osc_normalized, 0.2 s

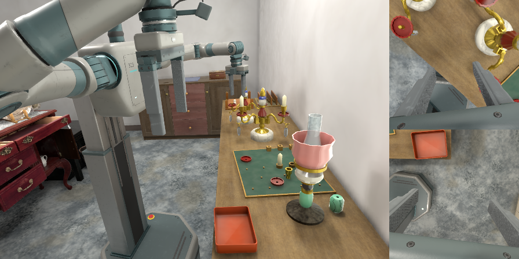R 454 -478 442, 0 0 -100, 0 -100 0, 128. L 502 456 259, 2 2 -100, 87 -48 1, 68. Base. Camera 638 -913 594, -28 89 -37, 96 26 -9

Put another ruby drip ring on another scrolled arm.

[0.000, 0.000, 0.000, 0.000, 0.000, 0.000, -1.00, 0.080, -0.248, 0.139, 0.000, 0.000, 0.000, -0.06, 0.000, 0.000, 0.000]
